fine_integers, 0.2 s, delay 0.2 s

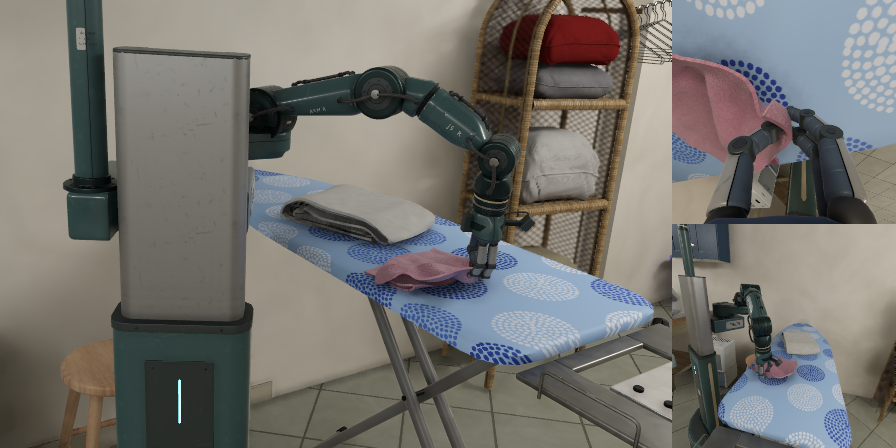R -10 -518 954, 15 2 -99, -98 -13 -15, 0, tips 0 -3 122, 10 7 123, -10 0 122. Camera -1167 -163 1385, 95 -8 -29, -6 -100 6
-991,-51825,95425,-22735,19926,-1430,0,0,-283,12174,967,681,12344,-967,-14,12163

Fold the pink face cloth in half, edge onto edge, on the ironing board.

-1798,-53814,95182,-23323,18914,-1693,0,0,2676,9852,967,-1949,10757,-967,-1933,10853
